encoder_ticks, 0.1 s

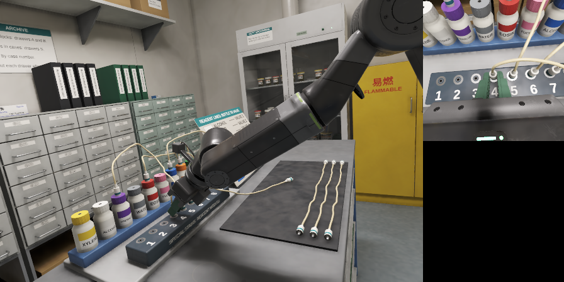R joints -13 41 78 -26 21 34, 762 67 73, 69 0 -73, 0 -100 0, 14. Torso joints 339. Base. Camera 331 519 356, 53 -82 -19, -85 -52 -13
1900,2515,2930,1757,2285,2431,14,339,0,0,2048

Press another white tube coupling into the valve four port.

1900,2526,2932,1762,2285,2429,0,339,0,0,2048
